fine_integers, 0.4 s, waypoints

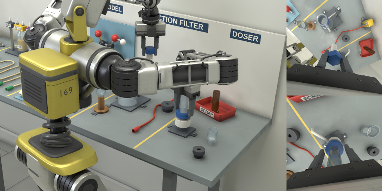R 442 -119 94, 0 0 -100, -8 -100 0, 64. L 440 71 273, 0 0 -100, 81 -59 1, 36. Base. Camera -757 -1086 884, 64 63 -43, 71 -70 3
44167,-11898,9362,-31386,1263,0,6449,44002,7079,27301,27920,14264,37,3575,0,0,0

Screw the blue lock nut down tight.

44169,-11897,9362,-28822,-12484,11,6449,43995,7102,27277,27923,14271,30,0,3,-1,0
